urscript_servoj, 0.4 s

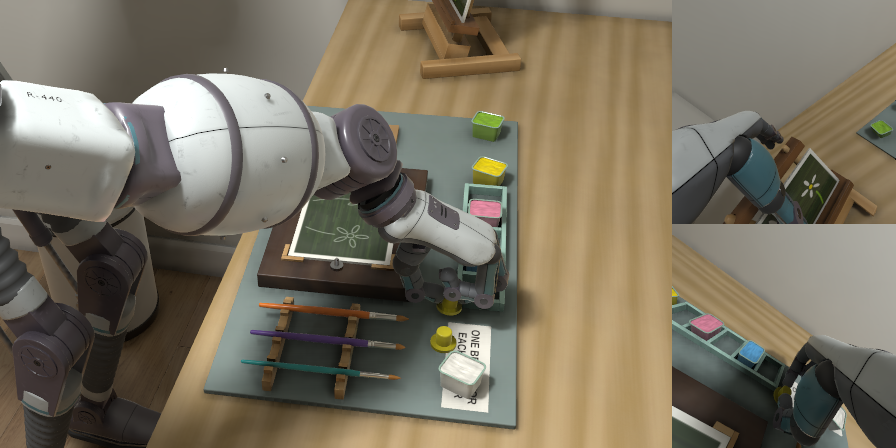R joints 103 49 -112 106 -147 48 -102, 729 -185 27, 4 0 -100, 99 14 4, 2, tips 24 40 132, 27 72 135, 8 54 89. L joints 35 44 11 116 45 -93 11, 636 473 224, 0 0 -100, -100 0 0, 119, tips 21 13 152, 30 -130 154, 6 -130 154. Torso joints 493. Camera 833 -976 781, -23 74 -63, 96 29 -1
servoj([1.7989, 0.8598, -1.9522, 1.8538, -2.5666, 0.8379, -1.7820]) # right
rq_move(250) # right
set_thumb([0.024, 0.040, 0.132]) # right
set_index([0.027, 0.072, 0.135]) # right
set_middle([0.008, 0.054, 0.089]) # right
servoj([0.6131, 0.7717, 0.1965, 2.0294, 0.7853, -1.6298, 0.1848]) # left
rq_move(0) # left
set_thumb([0.021, 0.013, 0.152]) # left
set_index([0.030, -0.130, 0.154]) # left
set_middle([0.006, -0.130, 0.154]) # left
set_torso([0.493])

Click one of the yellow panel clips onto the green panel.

servoj([1.8210, 0.8463, -1.9225, 1.9752, -2.5630, 0.9667, -1.7344]) # right
rq_move(255) # right
set_thumb([0.025, 0.047, 0.130]) # right
set_index([0.028, 0.064, 0.132]) # right
set_middle([0.008, 0.054, 0.083]) # right
